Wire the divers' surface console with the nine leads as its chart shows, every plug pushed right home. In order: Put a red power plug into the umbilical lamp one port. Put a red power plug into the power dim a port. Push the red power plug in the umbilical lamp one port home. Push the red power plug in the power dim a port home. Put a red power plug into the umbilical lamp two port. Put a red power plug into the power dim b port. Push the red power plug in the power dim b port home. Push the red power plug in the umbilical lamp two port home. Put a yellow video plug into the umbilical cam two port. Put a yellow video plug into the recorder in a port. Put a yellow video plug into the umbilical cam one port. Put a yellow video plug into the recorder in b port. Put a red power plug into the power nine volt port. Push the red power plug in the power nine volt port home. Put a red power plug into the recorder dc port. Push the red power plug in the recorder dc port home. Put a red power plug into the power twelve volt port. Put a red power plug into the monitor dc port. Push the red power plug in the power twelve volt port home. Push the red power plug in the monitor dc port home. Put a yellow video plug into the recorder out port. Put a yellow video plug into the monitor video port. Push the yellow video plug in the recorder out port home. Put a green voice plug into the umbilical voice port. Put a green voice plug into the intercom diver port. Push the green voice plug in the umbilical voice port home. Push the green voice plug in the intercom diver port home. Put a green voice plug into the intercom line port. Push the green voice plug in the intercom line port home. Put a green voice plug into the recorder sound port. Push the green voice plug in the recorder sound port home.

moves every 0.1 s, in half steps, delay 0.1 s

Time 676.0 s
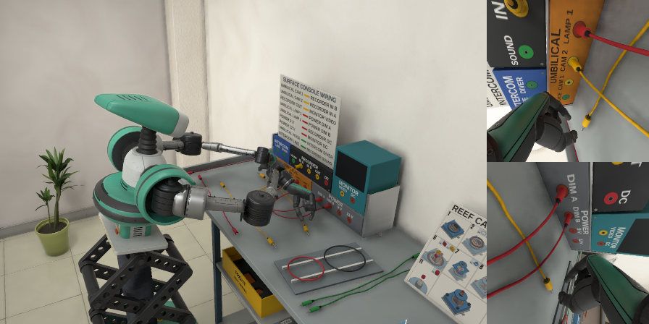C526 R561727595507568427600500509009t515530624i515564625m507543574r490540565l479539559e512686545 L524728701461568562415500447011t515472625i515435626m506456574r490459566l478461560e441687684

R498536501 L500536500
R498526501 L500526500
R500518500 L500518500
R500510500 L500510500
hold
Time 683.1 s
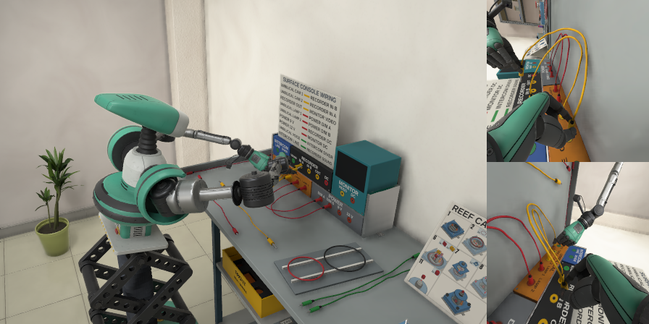C526 R550699645571550550443500582002t517535625i515560626m507545562r490543556l478542551e510654523 L533728694566566535453500588003t515466625i516441626m507455562r490457556l478458551e410678707

hold
R498500501
R498502501
hold
Rt500509497
hold
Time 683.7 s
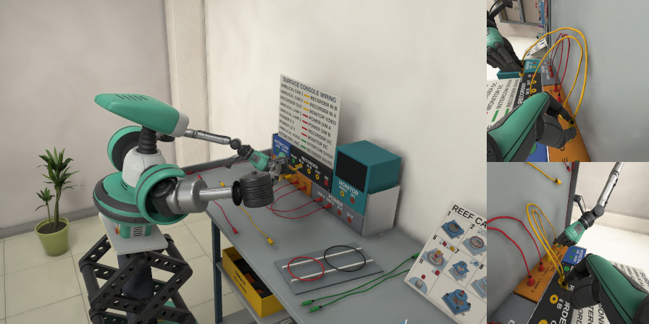C526 R549699645571550550443500582002t517535625i515560626m507545562r490543556l478542551e510654523 L533729694566566535453500588003t515466625i516441626m507455562r490457556l478458551e410678707

hold
L502500501499502502500
L507498504497504505500
L509498504498504507500
L507498502497502505500
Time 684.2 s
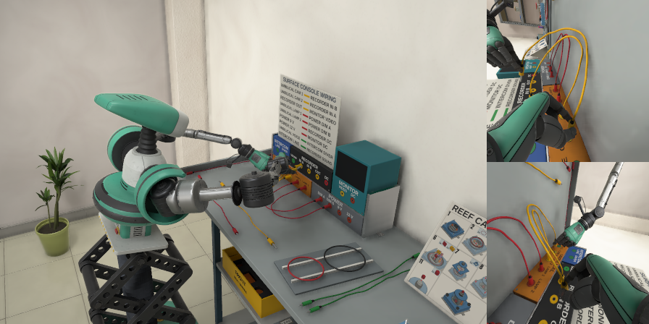C526 R549699645571550550443500582002t516535625i515560626m507545562r490543556l478542551e510654523 L534728695565568533454500589003t515466625i516441626m507455562r490457556l478458551e412679706

L504500501
Rt499510497
L500498500
hold
hold
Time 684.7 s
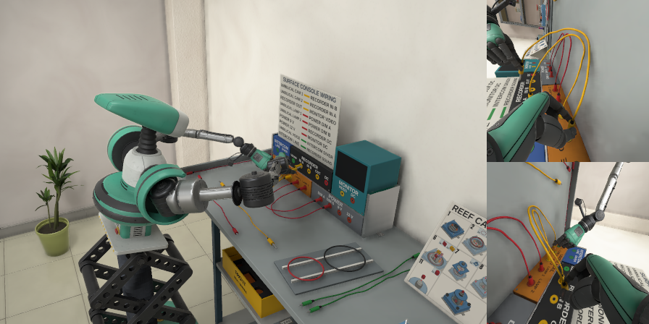C526 R549699645571550550443500582002t515536625i515560626m507545562r490543556l478542551e510654523 L535729695564570532455500589003t515466625i516441626m507455562r490457556l478458551e413679706

hold
L500500500501500502500
L502500499501498502500
L506498500
L509498504
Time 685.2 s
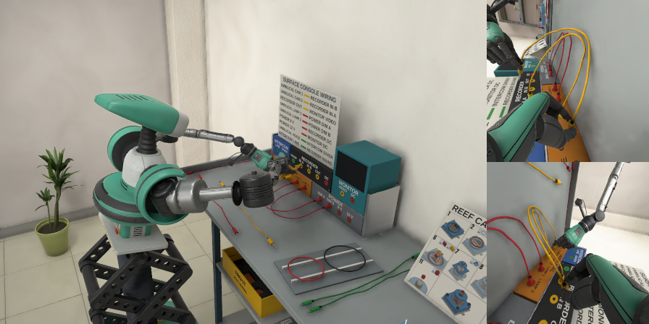C526 R549699645571550550443500582002t515536624i515560626m507545562r490543556l478542551e510654523 L536728695563570533454500589003t515466625i516441626m507455562r490457556l478458551e414679705

L510500507
L509500510
L508500508
L508500506
L505498503
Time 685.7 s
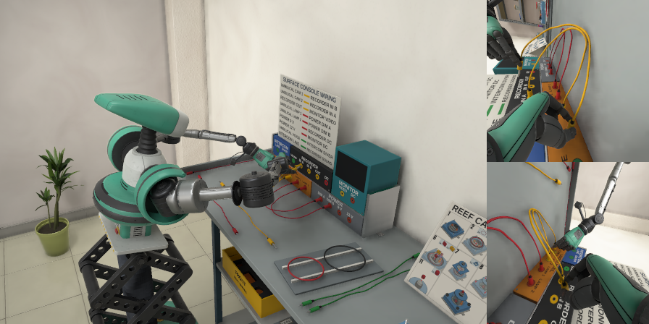C526 R549699645571550550443500582002t515536624i515560626m507545562r490543556l478542551e510654523 L538729697563570533454500589003t515466624i516441626m507455562r490457556l478458551e416680704

L503498503t501489497
Lt501487496i501513496
Lt502485495i502515495
L503498503t502481493i503519493
L510498506500498500500t503472488i505527487m500500501
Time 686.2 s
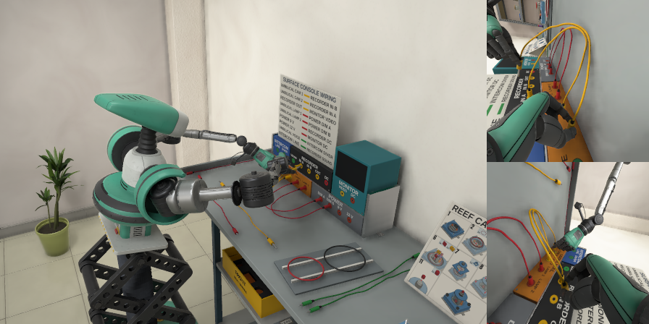C526 R549699645571550550443500582002t515536624i515560626m507545562r490543556l478542551e510654523 L538729697563570533454500589002t516465624i516441626m507455562r490457556l478458551e416680704

L515498508498498501500t503470486i505530485
L518498512499496502500
L518500512
L518500514500496500500t503471487m500500499
L523500514500496500500
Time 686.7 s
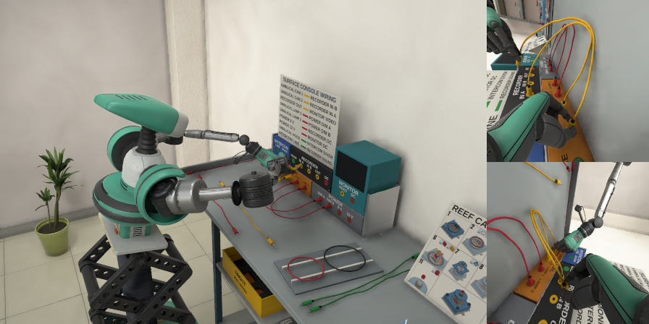C526 R549698645571550550443500582002t515536624i515560626m507545562r490543556l478542551e510654523 L541729698561572533452500588001t517464624i517441626m507455563r490457556l478458551e420680702

L526500518i505531485
L527502522
hold
L512502511
hold
